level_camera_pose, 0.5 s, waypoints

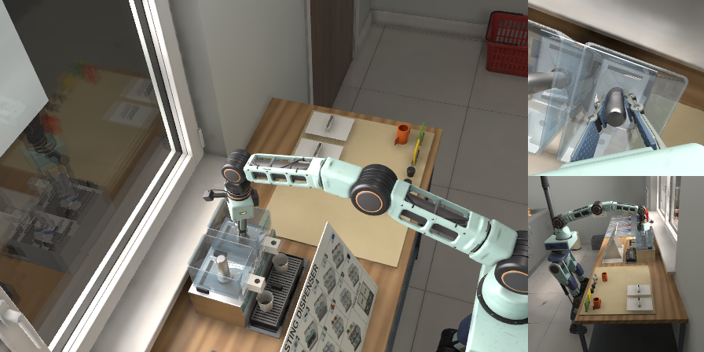R -186 1418 1029, -8 100 -2, -24 0 97, 30. Base. Camera 1583, -6 75 66, 100 8 0
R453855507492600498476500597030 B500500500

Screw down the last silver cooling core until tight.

R453856507492600498476500597000 B500501500
